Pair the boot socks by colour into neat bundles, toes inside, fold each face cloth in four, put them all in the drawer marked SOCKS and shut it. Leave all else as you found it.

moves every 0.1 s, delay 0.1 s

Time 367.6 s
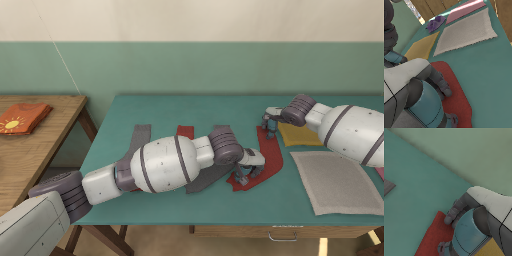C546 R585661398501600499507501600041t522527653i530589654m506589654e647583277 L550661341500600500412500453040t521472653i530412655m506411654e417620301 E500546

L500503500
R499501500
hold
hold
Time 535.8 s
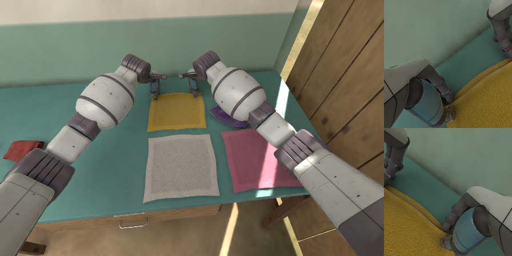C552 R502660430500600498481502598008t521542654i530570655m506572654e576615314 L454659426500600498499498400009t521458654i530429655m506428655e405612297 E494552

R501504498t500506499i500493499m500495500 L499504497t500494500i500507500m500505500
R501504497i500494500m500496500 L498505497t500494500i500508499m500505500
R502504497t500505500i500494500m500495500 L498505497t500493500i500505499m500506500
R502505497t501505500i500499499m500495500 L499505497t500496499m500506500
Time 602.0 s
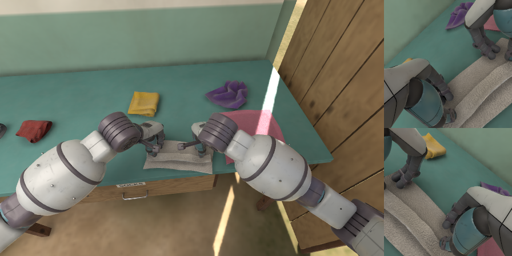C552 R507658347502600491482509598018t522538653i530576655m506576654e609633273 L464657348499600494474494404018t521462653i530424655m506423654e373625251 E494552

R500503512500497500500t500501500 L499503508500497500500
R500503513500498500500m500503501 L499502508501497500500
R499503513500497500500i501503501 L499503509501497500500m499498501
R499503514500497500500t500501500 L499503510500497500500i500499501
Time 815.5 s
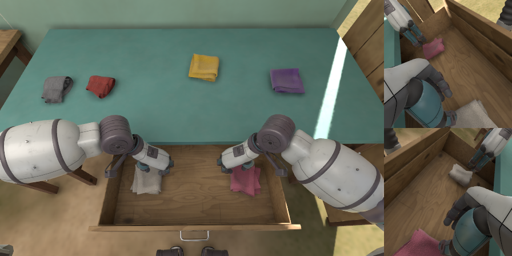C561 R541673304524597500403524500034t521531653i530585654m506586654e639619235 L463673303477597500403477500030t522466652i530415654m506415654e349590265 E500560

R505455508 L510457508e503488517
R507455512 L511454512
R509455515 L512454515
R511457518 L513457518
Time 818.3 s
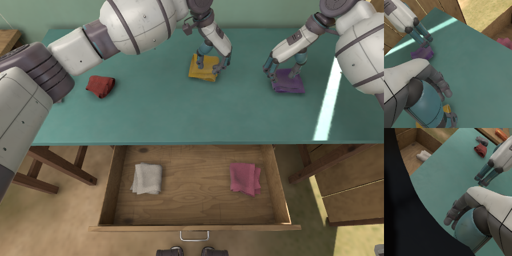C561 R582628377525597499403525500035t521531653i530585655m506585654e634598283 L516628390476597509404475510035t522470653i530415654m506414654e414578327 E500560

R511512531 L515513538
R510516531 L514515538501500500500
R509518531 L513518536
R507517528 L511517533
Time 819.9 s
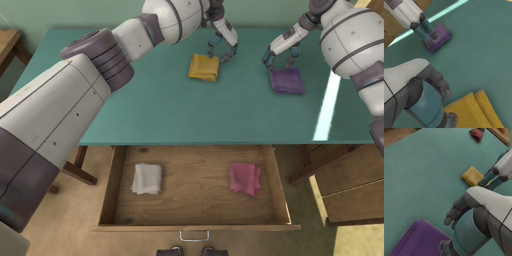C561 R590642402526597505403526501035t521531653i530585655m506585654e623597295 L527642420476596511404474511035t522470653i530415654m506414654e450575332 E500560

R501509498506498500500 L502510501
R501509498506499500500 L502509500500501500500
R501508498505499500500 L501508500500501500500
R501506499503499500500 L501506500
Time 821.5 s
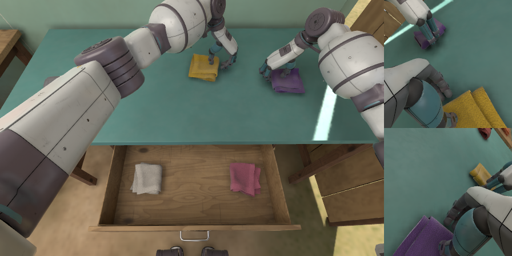C561 R589653398525595517403526501035t521531653i530585655m506585654e626603286 L529652420476596512404474514035t522470653i530415654m506414654e454579331 E500560

R499505498 L500504500
hold
hold
hold
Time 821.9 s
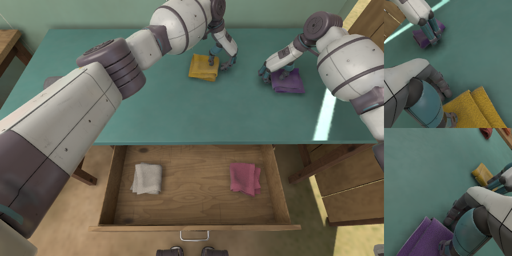C561 R589654398525595517403526501035t521531653i530585655m506585654e626604286 L529653420476596512404474514035t522470653i530415654m506414654e455579331 E500560

L500501500
R500501500 L500502500
R500502501 L500502500
R500503501 L500502501
R501502500 L499502501
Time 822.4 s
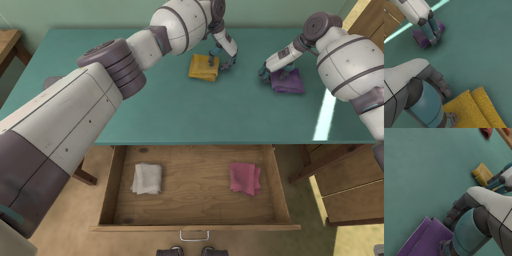C561 R589655398525595517403526501035t521531653i530585655m506585654e626604286 L529654420476596512404474514035t522470653i530415654m506414654e455579331 E500560

R501502500
R501502500
L500501500t500500501
L500502500
L500502500t499501501
hold
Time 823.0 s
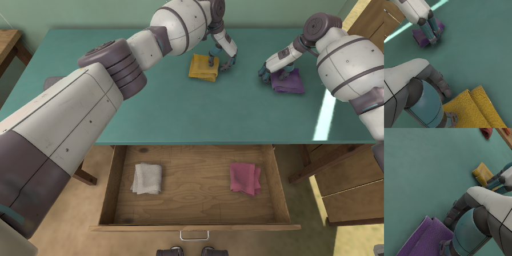C561 R589655398525595517403525501035t521531653i530585654m506585654e626604286 L529654420476596512404474514034t521470654i530415654m506414654e455579331 E500560

R500503501 Li500499501
Li500498501
hold
R501502500t500499501i500502501
R502502500t500503500i500498500m500497500 L499503501t500495499i500503500m500503500
Rt500505500i500496500m500496500 Lt500493499i500504500m500505500
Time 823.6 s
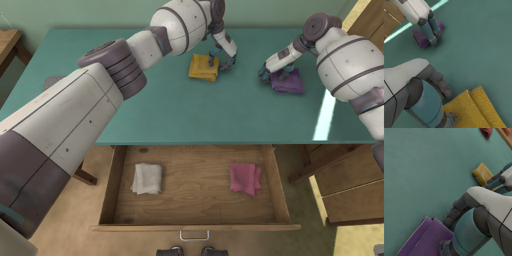C561 R589655398525595517403525501034t521531653i530585655m506585654e626604286 L529654420476596512404475514034t521469654i530416655m506415654e455579331 E500560

R503503501t500506500i500495500m500496500 L498502501i500505500
R503502501t500505500i500496500m500495500 L497501501i500504500m500505500
Rt500504500i500496500m500496500 Lt501496500i500504500m500505500
R502501500t500505500i500496500m500495500 L498501501i500505500
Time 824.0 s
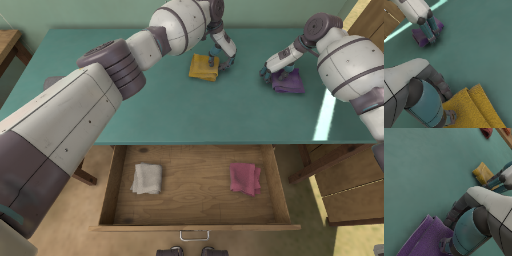C561 R590655398525595517403526501024t522535654i529580654m506580654e626604286 L528655420476596512404474514023t521464653i530421655m506420654e455580331 E500560

R503501500t500505500i500496500m500495500 L498501501t500497500i500505500m500505500
R503501500t500506500i500495500m500495500 L498502500t500496500i500505500m500505500
R503502501t500506499i500495500m500495500 L498502500t500496500i500505500m500505500
R503502501t500507499i500495500m500495500 L497502501499500500500t500495500i500505500m500505500
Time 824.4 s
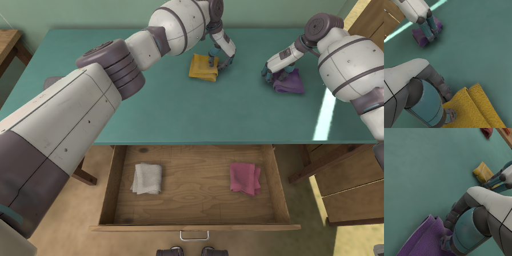C561 R591655398525595517403526501014t521540654i529575655m506573654e626604286 L527654420476596512404474514014t521461653i529427655m506427654e454580331 E500560

Rt500507499i500494500m500495500 L497502501t500494500i500506500m499505500
R503502500i500493500m500495500 L498503501t500494500i500506500m499505500
R503502500t500501500i500492499m500495500 L498502501t501498500i500507500m500505500
R503502500i500497499m500494500 L497502501i500508499m500506499
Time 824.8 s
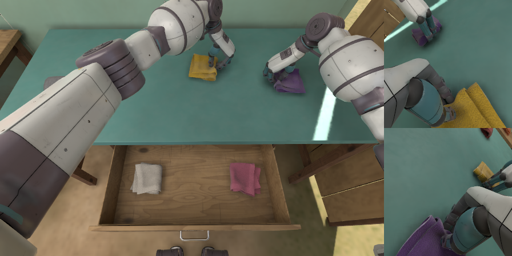C561 R592655398525595517403526501008t520542654i530571656m506569655e627604286 L526654421476596511404474514009t521461655i530432656m505431655e454579331 E500560

R503503501m500494499 Lt501497499i500502499m500507499
R502502501m500494499 Lm500507499
Rt501508498i500494498m500498499 Lt501492498i500503499m500501499
Rt502516496i500489497m501497498 L499502501t501485497i500509498m501502498
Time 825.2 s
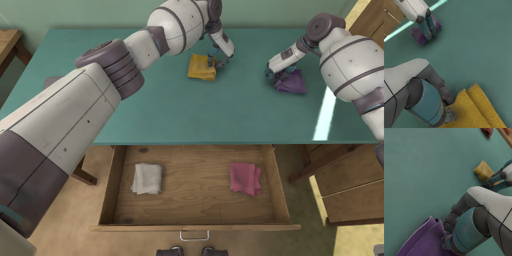C561 R592655398526595517403526501007t520540654i530570655m505564655e627604285 L526654421476596511404474514009t521463655i530433655m505435655e454580331 E500560

Rt503523493i500485495m501495497 Lt502478494i500514496m501504497
R501503501t503523493i499486495m501494497 Lt503474492i499516494m501507497
Rt503523493i499487495 Lt503474492i499516494m501508497
hold
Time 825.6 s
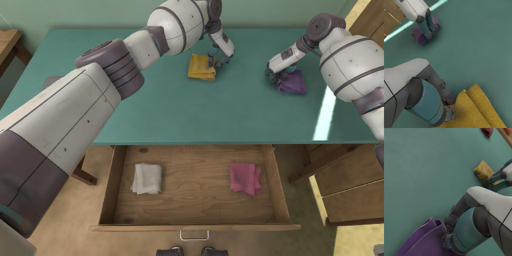C561 R593656399526595517403526501003t520542654i530566654m506565655e627604286 L526654421476596511404474514006t521461654i530436655m506434655e454580331 E500560

Lm500508496
Rm500493496 Lt502474492
Li498515494
Rm500493497
hold
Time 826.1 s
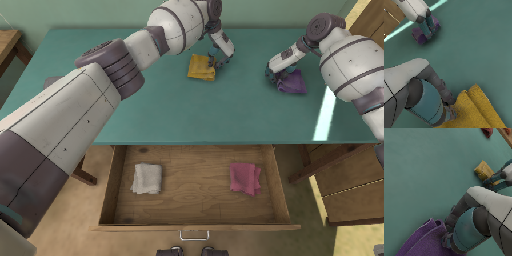C561 R593656399526595517403526501003t520542654i530567655m506565654e627604286 L526654421476596511404474514005t521461655i530436655m505435655e454580331 E500560

hold
R500502501t504523492 L499502501i500516494
R501499501 L498498501
R502494500 L496493501
R504487500 L494486500t502473492m501508497
R505482499 L492481498
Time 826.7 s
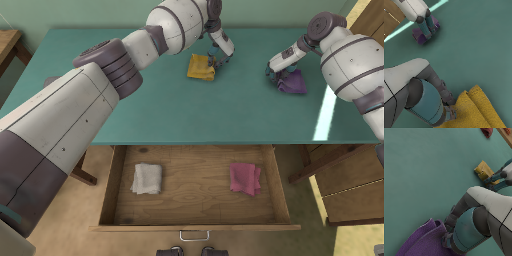C561 R593654398526595517403526501003t520543654i530566655m506565655e628603285 L525652420476596511404474514005t521461655i531437655m505435655e450579331 E500560

R505479498 L492478497
R504479497 L492478496m501509496
R504479497 L493478496t502472491
R504480497 L492479496
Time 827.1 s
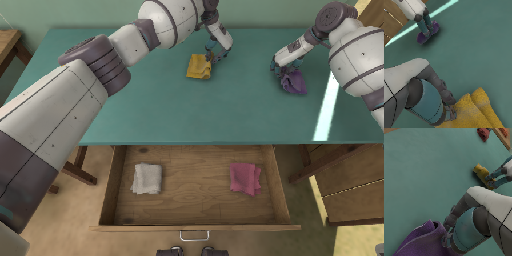C561 R595645397525595518403526501003t520543654i530566655m506565655e630600285 L521643419476596512404474514004t522461655i531437655m506435655e443577332 E500560

R504480497499500500500 L492478495499499500500
R503479497498500500500 L492477494499498500500e483491502
R503476496498500500500 L492476494499498500500
R503475495498501500500 L492475493
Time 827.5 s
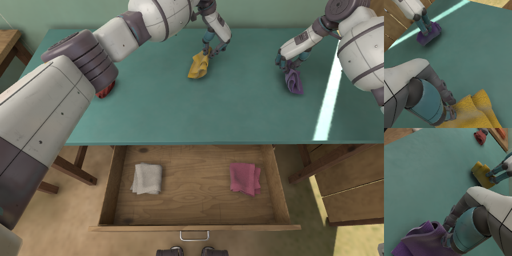C561 R597636396525595516403526500003t520543654i530566655m506565655e632596286 L518633417476596511404474512004t522461655i531437655m506435655e436574332 E500560

R504476493497501500500 L492477492498499500500
R503477493 L491479491498498500500
R502479493498500501500 L491482491
R501482492497500501500 L491485490499498500500
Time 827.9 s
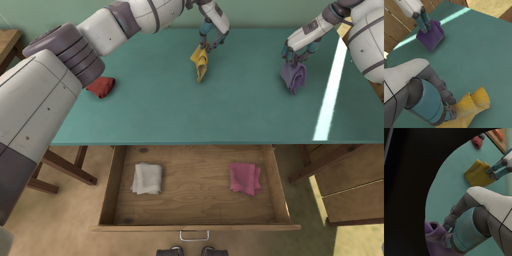C561 R598625393525596513403525500003t520543654i530566655m506565655e634593286 L514623413476597509404475511004t521461655i531437655m506435655e429572332 E500560

R501485491 L491489489499498499500
R501488491498501500500 L491493488499498499500
R500492490497501500500 L490495486498498500500
R497495488497501500500 L490496484
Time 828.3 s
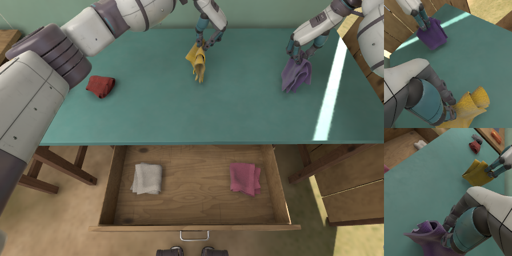C561 R599619389525596510403525500003t520543654i530566655m506565655e636591285 L511619408476597507403476508004t521461655i531437655m506435656e422573331 E500560

R493496486 L490497482499498500500e479501495
R490497484498501501500 L490497480499498500500
R487496483497501501500 L489496479498498499500
R486497482497500500500 L489498478498498499500
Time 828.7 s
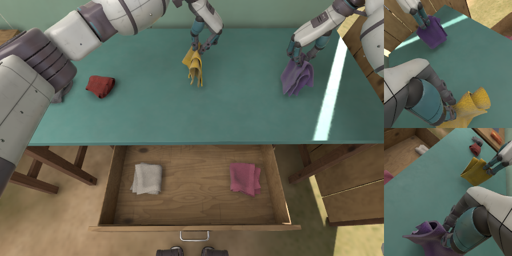C561 R595617383524597507403524501003t520543654i530566655m506565655e638592283 L506617400476597506403475506004t521461655i531437655m506435656e412574328 E500560

R486499483497500500500 L490499479
R488500485 L492500482499499500500
R491500489 L494500486499499500500
R494500493 L496500491499499500500
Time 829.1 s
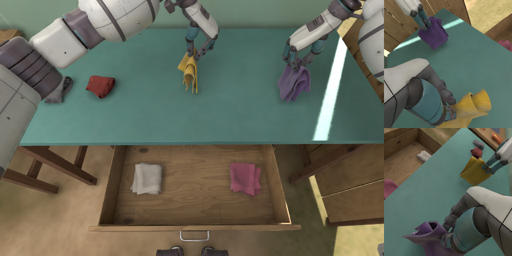C561 R590617376524597504403524500002t520543654i530567655m506565655e639593280 L502617392476597504403476504004t521461655i531437655m506435656e405576324 E500560

R497500496 L498500496
R499501499499500500500
hold
L500500500
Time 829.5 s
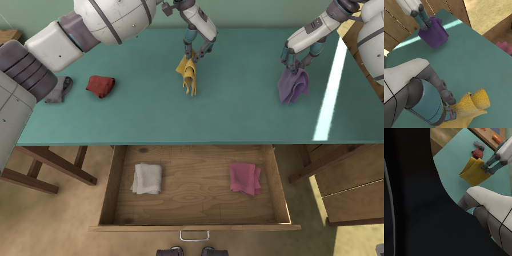C561 R589617374524597503403524500002t520543654i530567655m506565655e639594280 L502617390476597503403476504004t521461655i531437655m506435656e404576324 E500560

hold
hold
hold
hold
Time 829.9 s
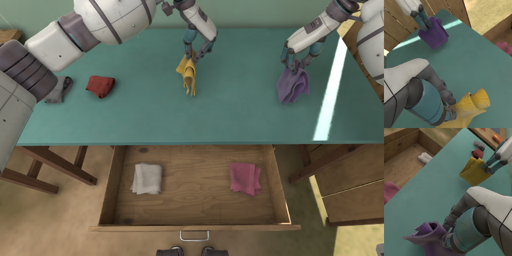C561 R589617374524597503403524500002t520543654i530567655m506565655e639594280 L502617390476597503403476504004t521461655i531437655m506435656e404576324 E500560

hold
hold
hold
hold
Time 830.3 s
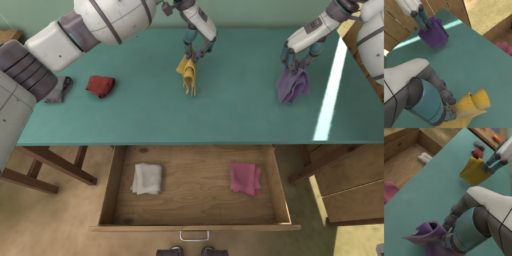C561 R589617374524597503403524500002t520543654i530567655m506565655e639594280 L502617390476597503403476504004t521461655i531437655m506435656e404576324 E500560

hold
hold
hold
hold
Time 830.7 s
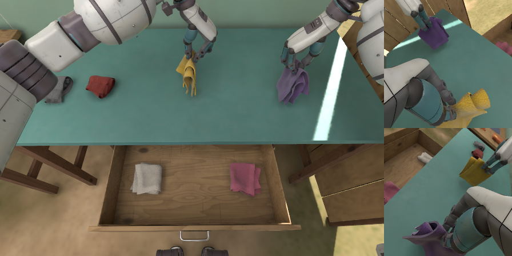C561 R589617374524597503403524500002t520543654i530567655m506565655e639594280 L502617390476597503403476504004t521461655i531437655m506435656e404576324 E500560

hold
hold
hold
hold
hold
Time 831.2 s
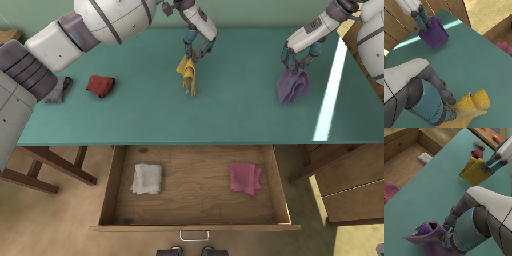C561 R589617374524597503403524500002t520543654i530567655m506565655e639594280 L502617390476597503403476504004t521461655i531437655m506435656e404576324 E500560

hold
R499499496 L498500495
R497499492 L495499488
R495499488499501500500 L491499480499499500500
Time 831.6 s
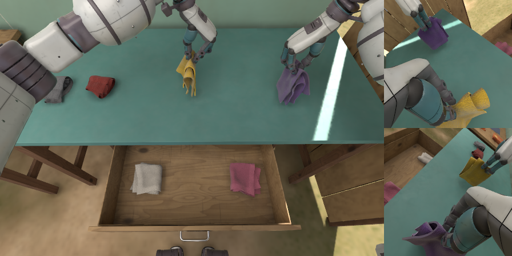C561 R588617373524597503403524500002t520543654i530567655m506565655e639594279 L500617388476597503403476503004t521461655i531437655m506435656e402577323 E500560

R493499484 L489499474
R492499482 L488499472e477501488
R492499482 L489499471
R493499483499500501500 L489499471499499500500
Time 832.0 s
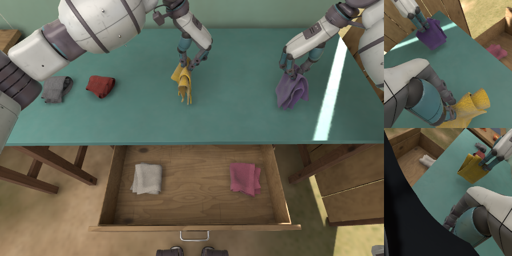C561 R586617367524597502403524501002t520543654i530567655m506565655e641594276 L497616378476597503403476503004t521461655i531437655m506435656e395578319 E500560

R493500482 L488500471
R492500483499500500500 L488499472
R492499483 L489499472499499500500
R492500482 L489500471
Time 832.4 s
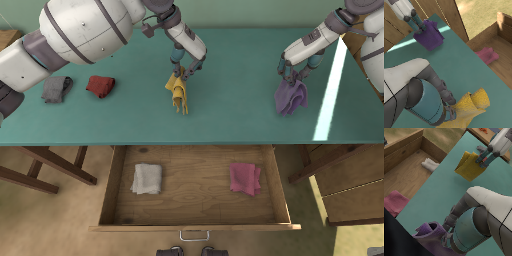C561 R582616358524597501403524501002t520543654i530567655m506565655e644595270 L491616364476597502403476501004t521461655i531437655m506435656e384579312 E500560

R493500482 L489500471
R493500483499500501500 L490500471498500500500
R493500483 L489500472498499500500e482498487
R493500483499501500500 L489500472
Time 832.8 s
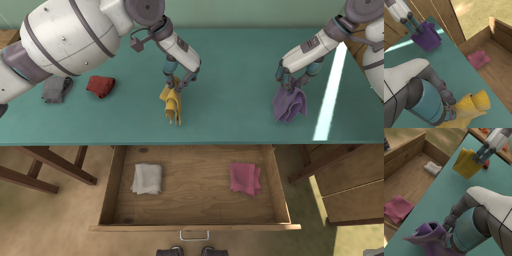C561 R579616351523597501403523500002t520543654i530567655m506565655e646595266 L487616351476597501403476501004t521461655i531437655m506435656e376580306 E500560

R493501482 L489500471
R493500482499500500500 L489501469
R492500482 L489500469
R492500482499500500500 L489501468
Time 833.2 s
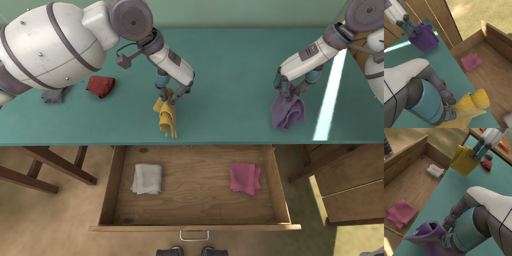C561 R576616344524597500403524501002t520543654i530567655m506565655e647595263 L482616340476597501403476500004t521461655i531437655m506435656e370580301 E500560

R493500482 L489502467
R493500481 L488502466
R492501480 L488502466
R492501480 L489503468
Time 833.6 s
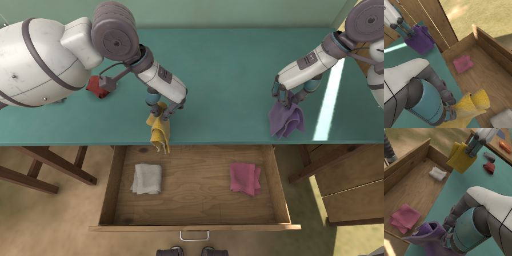C561 R572616335524597500403524501002t520543654i530567655m506565655e650595257 L477617324476597501403476500004t521461655i531437655m506435656e361580291 E500560

R493501480 L490504470e485496484
R493501481 L491504472e486495485
R493501481 L493505475
R492501481 L495506479
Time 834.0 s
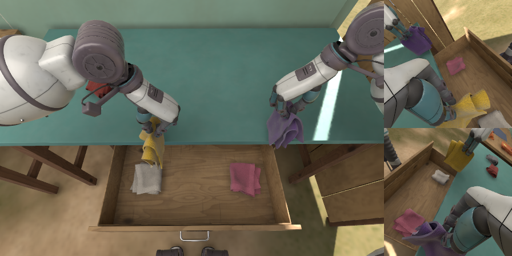C561 R570617328524597500403524501002t520543654i530567655m506565655e652594254 L473618313476597500403476501004t521461655i531437655m506435656e356578285 E500560

R492502481 L495508483
R493502482 L496515486
R494502482 L497523487
R493502483 L498531489
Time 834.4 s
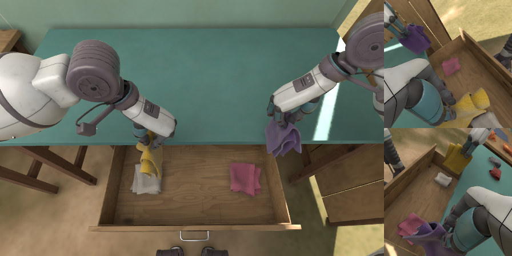C561 R566617319524597500403524501002t520543654i530567655m506565655e654593248 L471625305476597500403476501004t521461655i531437655m506435656e352580278 E500560

R493501484 L498534491
R493502485 L499534495
R493502485 L499532498
R494503486 L500530499
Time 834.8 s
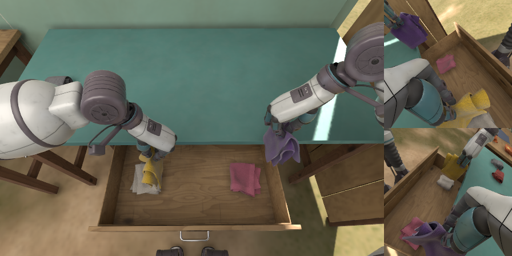C561 R563618312524597500403524501002t520543654i530567655m506565655e655593245 L471640303476597500403476501004t521461655i531437655m506435656e351586273 E500560

R494504487 L500530499
R495507489 L500530500500500500500
R495511489 L500531501e502508495
R494515490 L501531500
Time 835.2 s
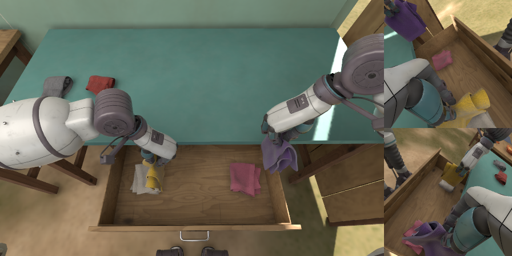C561 R561621307524597500403524501002t520543654i530567655m506565655e656593242 L471653303476597499403476501004t521461655i531437655m506435656e352590270 E500560

R494517491 L500530500
R496517493 L500527499
R496514494 L500522500
R497511495 L500516500
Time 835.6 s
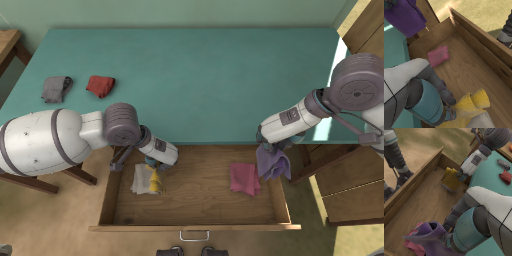C561 R559627304524597499403524501002t520543654i530567655m506565655e656594240 L471664303476597499403476501004t521461655i531437655m506435656e353593269 E500560

R498507497 L500511500
L500506500
R500501500
hold
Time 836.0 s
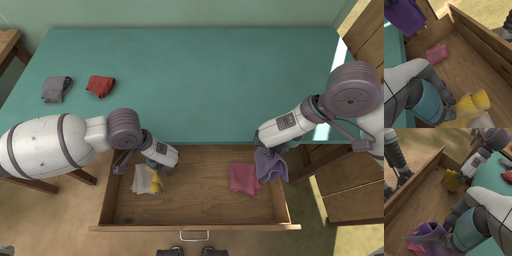C561 R558630303524597499403524501002t520543654i530567655m506565655e655595238 L471668303476597500403476501004t521461655i531437655m506435656e354595268 E500560

hold
hold
hold
hold
